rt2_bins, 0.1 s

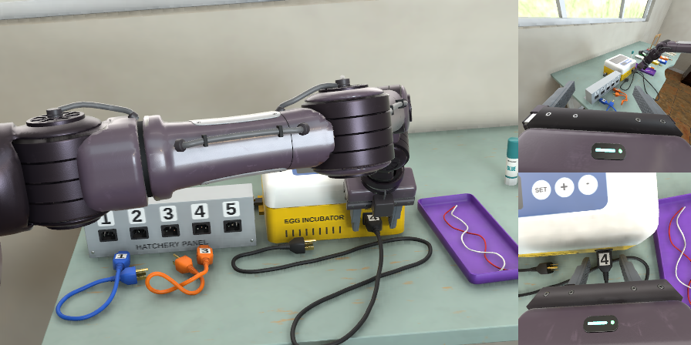R 419 -706 46, 44 -9 -90, -20 -98 0, 54. L 403 -59 344, 45 -85 -27, -88 -47 1, 110. Camera -641 -266 686, 88 -20 -42, -25 -97 -6

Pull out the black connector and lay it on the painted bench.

0 129 128 127 126 128 128 223 128 128 128 128 128 128 0
